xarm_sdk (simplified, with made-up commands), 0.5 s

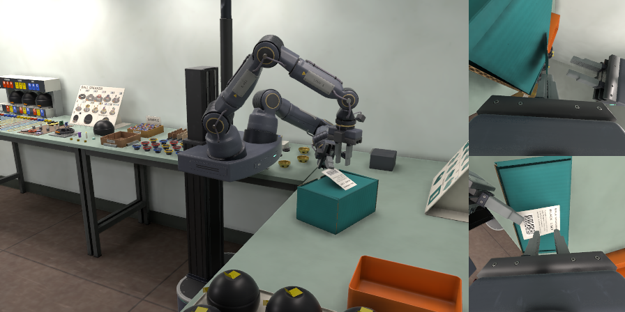R 532 -109 1003, 0 0 -100, 97 -25 0, 28. L 475 -64 953, 48 -86 -21, 28 -8 96, 0. Base. Camera 958 -1512 1475, -51 81 -30, 85 53 -1
right.set_servo_cartesian([532.4, -108.7, 1003.0, 179.8, 0.2, 75.2])
right.set_gripper_position(220)
left.set_servo_cartesian([474.6, -63.6, 952.9, 102.2, 11.8, 31.6])
left.set_gripper_position(0)
base.move(0.0, 0.0, 0.0)

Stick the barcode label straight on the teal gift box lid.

right.set_servo_cartesian([539.1, -81.7, 1004.8, 179.7, 0.0, 75.5])
left.set_servo_cartesian([465.7, -60.8, 921.6, 102.3, 11.8, 31.6])
left.set_gripper_position(4)
base.move(0.1, 0.1, 0.0)
